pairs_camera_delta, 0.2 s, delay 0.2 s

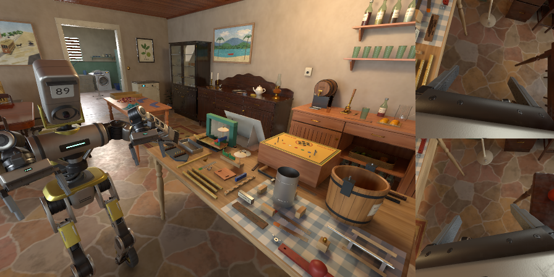R -486 192 573, 45 89 9, -48 33 -81, 110. L -247 87 831, 31 95 -7, -79 22 -57, 110. Base. Camera 729, 2 -92 -39

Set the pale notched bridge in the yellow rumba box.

R: position x=+0 y=-1 z=+0 rotation rx=+0.0 ry=+0.0 rz=+0.0 | L: position x=+0 y=+0 z=+0 | base forward=+94 left=+6 turn_left=+8.0
